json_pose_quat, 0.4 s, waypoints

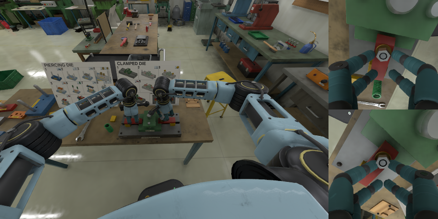R 469 -129 106, 3 -7 -100, 90 44 0, 14, tips 18 -15 130, 19 15 130, -19 8 128, -19 -9 128. L 498 47 106, 1 8 -100, -100 6 0, 25, tips 19 21 131, 19 -21 131, -19 -17 130, -19 17 130. Base. Camera 127 -23 624, 59 -17 -79, -28 -96 0
{"right": {"position": [0.469, -0.129, 0.106], "rotation": [0.032, 0.529, 0.848, -0.021], "gripper": 0.014, "thumb": [0.018, -0.015, 0.130], "index": [0.019, 0.015, 0.130], "middle": [-0.019, 0.008, 0.128], "ring": [-0.019, -0.009, 0.128]}, "left": {"position": [0.498, 0.047, 0.106], "rotation": [0.031, -0.686, 0.726, 0.028], "gripper": 0.025, "thumb": [0.019, 0.021, 0.131], "index": [0.019, -0.021, 0.131], "middle": [-0.019, -0.017, 0.130], "ring": [-0.019, 0.017, 0.130]}, "base": [0.000, 0.000, 0.000]}

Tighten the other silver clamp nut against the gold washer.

{"right": {"position": [0.449, -0.126, 0.106], "rotation": [0.018, 0.890, 0.454, -0.038], "gripper": 0.000, "thumb": [0.018, -0.011, 0.129], "index": [0.019, 0.007, 0.128], "ring": [-0.019, -0.008, 0.128]}, "left": {"position": [0.481, 0.040, 0.105], "rotation": [0.016, -0.939, 0.340, 0.040], "gripper": 0.020, "thumb": [0.019, 0.019, 0.131], "index": [0.019, -0.019, 0.131], "middle": [-0.019, -0.018, 0.131], "ring": [-0.019, 0.018, 0.131]}}
